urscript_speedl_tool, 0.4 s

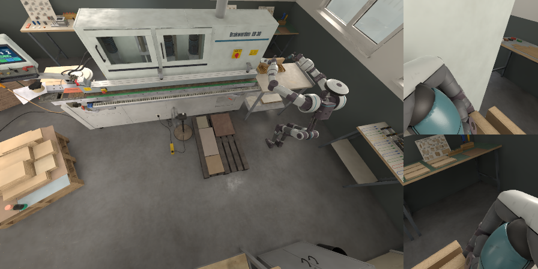R 1553 1359 2188, -54 75 38, 59 2 81, 0, tips 30 54 100, 26 59 153, 9 54 93. L 1109 1371 2082, 5 71 70, 98 10 -18, 0, tips 30 -55 100, 24 -73 157, 9 -55 93. Base. Camera 2396, 8 89 45, 100 -9 0

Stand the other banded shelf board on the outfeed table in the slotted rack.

speedl(in_tool([-0.011, 0.002, 0.010, 0.00, 0.00, 0.00]), a=5) # right
rq_move(255) # right
set_thumb([0.000, 0.000, 0.000]) # right
set_index([0.000, 0.003, 0.000]) # right
set_middle([0.000, 0.000, 0.000]) # right
speedl(in_tool([0.000, 0.002, 0.001, 0.00, 0.00, 0.00]), a=5) # left
rq_move(255) # left
set_thumb([0.000, 0.000, 0.000]) # left
set_index([0.000, 0.000, 0.000]) # left
set_middle([0.000, 0.000, 0.000]) # left
set_base([0.000, 0.000, 0.000])
